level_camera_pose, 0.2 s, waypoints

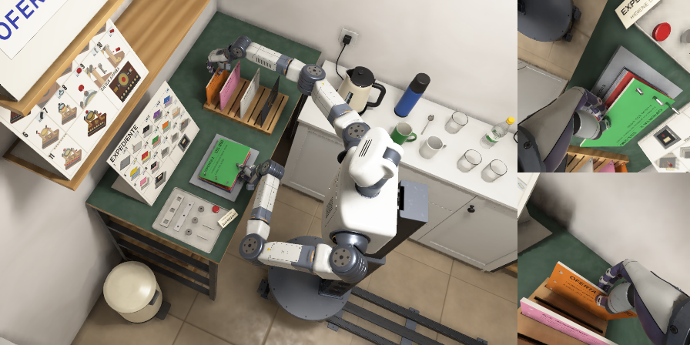R -40 1554 1294, 0 100 0, -93 0 38, 10, tips 15 34 125, 23 59 125, 6 59 125, -10 40 66, -22 39 60. L 76 1635 859, -69 31 65, -23 -95 21, 0, tips 15 -40 124, 23 -54 125, 7 -53 125, -10 -43 56, -22 -42 50. Camera 1703, 9 89 45, 100 -10 0
R490889573500600500407500538010t500500500i500500500m500500500r500500500l500500500 L519909465431531565477405521000t500500500i500500500m500500500r500500500l500500500

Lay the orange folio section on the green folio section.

R490889573500600500407500538000t500506499i500495500m500496500 Lt499500500i499500500m500501500l501501501
